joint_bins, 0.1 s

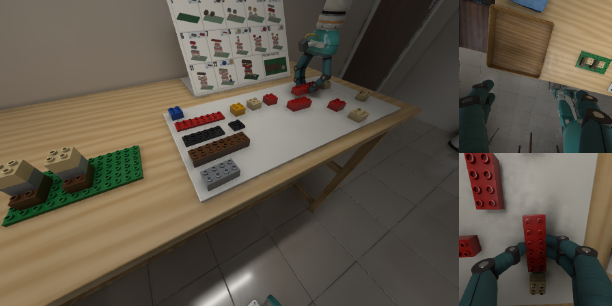R joints 78 95 -98 83 108 -53 10, 407 -573 793, 1 -1 -100, 98 -18 1, 25, tips 0 -21 145, 12 21 146, -12 21 146. L joints 107 94 -68 96 -71 106 -60, 441 400 1124, 0 0 -100, 0 -100 0, 126, tips 0 75 145, 12 -74 147, -12 -74 147. Torso joints 454. Base. Head -39 46. Camera 169 -51 999, 54 -44 -72, -63 -78 0

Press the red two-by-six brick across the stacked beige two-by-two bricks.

132 132 130 134 125 122 132 21 128 128 128 128 128 128 128 128 128 128 128 128 128 128 128 128 255 128 128 128 128 128 128 128 128 128 128 128 128 128 128 128
